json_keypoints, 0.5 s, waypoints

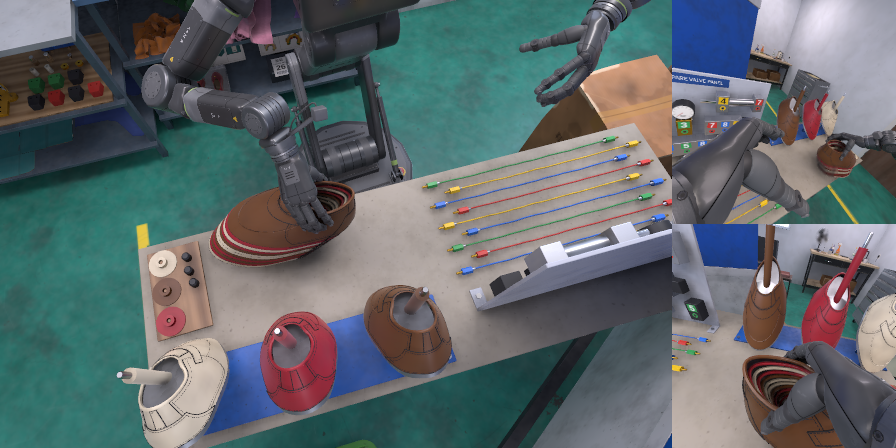R 429 -226 189, 12 41 -90, 97 -26 1, 93, tips 15 -6 125, 22 98 126, 4 105 125, -12 110 120, -28 106 101. L 391 217 378, -19 -83 -53, -96 26 -7, 96, tips 16 12 123, 21 -102 125, 3 -106 126, -13 -107 122, -27 -102 104. Base. Camera 808 -312 993, -37 10 -92, 33 94 -2
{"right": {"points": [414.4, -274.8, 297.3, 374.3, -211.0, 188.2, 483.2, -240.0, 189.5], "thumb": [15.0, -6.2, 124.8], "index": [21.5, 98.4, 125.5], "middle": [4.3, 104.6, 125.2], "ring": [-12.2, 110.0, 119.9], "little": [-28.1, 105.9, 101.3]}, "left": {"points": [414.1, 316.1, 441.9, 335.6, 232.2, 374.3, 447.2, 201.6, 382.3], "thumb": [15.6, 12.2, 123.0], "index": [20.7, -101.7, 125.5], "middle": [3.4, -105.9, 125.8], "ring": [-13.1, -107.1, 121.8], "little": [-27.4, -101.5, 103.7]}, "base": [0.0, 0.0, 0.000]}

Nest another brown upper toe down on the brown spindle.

{"right": {"points": [407.4, -297.3, 333.0, 381.3, -219.4, 234.0, 470.8, -243.0, 235.1], "thumb": [15.0, 13.8, 127.8], "index": [20.2, 84.9, 126.8], "middle": [4.0, 95.7, 125.5], "ring": [-12.2, 107.0, 120.9], "little": [-27.1, 103.9, 102.3]}, "left": {"points": [413.5, 316.1, 442.2, 335.0, 232.2, 374.5, 446.6, 201.6, 382.6], "thumb": [15.2, 11.6, 123.4], "index": [21.0, -104.9, 124.8], "middle": [3.4, -106.1, 125.8], "ring": [-12.9, -106.3, 121.8], "little": [-28.0, -104.3, 101.9]}, "base": [0.0, 0.1, 0.000]}
